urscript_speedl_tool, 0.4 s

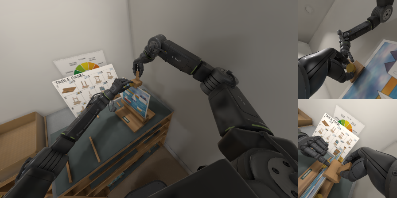R -64 309 510, -14 98 -15, -71 1 70, 17, tips 13 23 104, 18 54 106, 3 51 104, -11 47 103, -23 48 92. L -107 347 468, 68 24 69, -35 94 2, 10, tips 12 -24 104, 17 -56 106, 6 -37 59, -8 -34 53, -17 -33 48. Base. Head -20 45. Camera 650, 0 71 70, 100 0 0

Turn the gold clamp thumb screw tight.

speedl(in_tool([0.000, 0.000, 0.000, 0.00, 0.00, 0.00]), a=5) # right
rq_move(249) # right
set_thumb([0.000, 0.000, 0.000]) # right
set_index([0.001, -0.003, -0.002]) # right
set_middle([-0.001, 0.003, 0.003]) # right
set_ring([0.000, 0.000, 0.000]) # right
set_little([0.000, 0.000, 0.000]) # right
speedl(in_tool([0.002, -0.001, 0.001, 0.00, -0.01, 1.20]), a=5) # left
rq_move(255) # left
set_thumb([0.002, 0.021, 0.008]) # left
set_index([-0.004, -0.022, 0.009]) # left
set_middle([0.000, 0.000, -0.008]) # left
set_ring([0.000, 0.000, -0.006]) # left
set_little([-0.001, 0.000, -0.005]) # left
set_base([0.000, 0.000, 0.000])
set_head([0.00, 0.00])
